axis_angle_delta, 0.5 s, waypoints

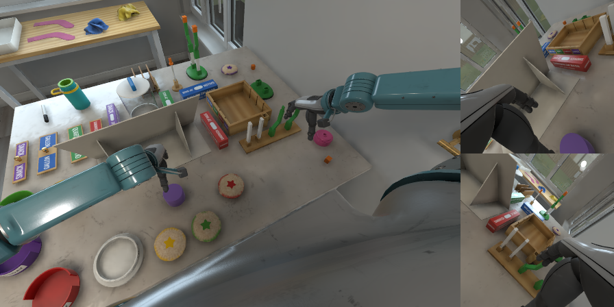R 384 -440 1076, 0 0 -100, 100 5 0, 96, tips 15 -9 124, 21 103 125, 4 102 125. L 439 2 1045, 0 1 -100, -97 24 1, 96, tips 15 8 124, 21 -102 125, 4 -102 125. Base. Camera 82 -33 1569, 51 -26 -82, -46 -89 0

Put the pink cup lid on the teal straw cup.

right position: 0.1 -12.7 -6.5; rotation: -0.01 0.00 -1.00 29.8; gripper: 9.5; thumb: 0.0 0.1 0.0; index: 0.0 0.0 -0.1; middle: 0.0 0.0 0.0
left position: -1.3 0.5 -8.3; rotation: -0.02 0.00 -1.00 30.7; gripper: 9.5; thumb: 0.0 -0.1 0.0; index: 0.0 0.0 0.0; middle: 0.0 0.0 0.0
base: 0.0 0.0 0.0
